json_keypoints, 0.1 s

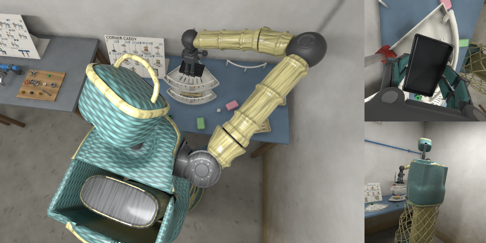R 617 3 333, 4 0 -100, -100 -3 -4, 78. Base. Camera -36 -225 1297, 31 17 -94, 32 -94 -6
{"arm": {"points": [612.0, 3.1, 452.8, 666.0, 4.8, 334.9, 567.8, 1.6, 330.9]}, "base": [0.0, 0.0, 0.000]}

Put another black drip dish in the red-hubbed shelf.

{"arm": {"points": [611.0, 7.1, 418.9, 660.9, 15.5, 301.1, 572.1, 0.7, 296.9]}}
